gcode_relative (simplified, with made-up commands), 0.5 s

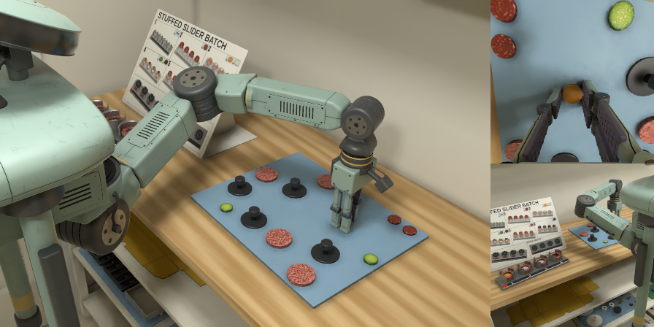R 707 -216 26, 0 0 -100, -99 -11 0, 30. Base. Camera -61 -776 757, 54 64 -54, 77 -64 2

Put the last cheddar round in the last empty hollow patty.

G91 G1 X-6.0 Y18.6 Z55.4 A0.0 B0.0 C0.0 S28.1
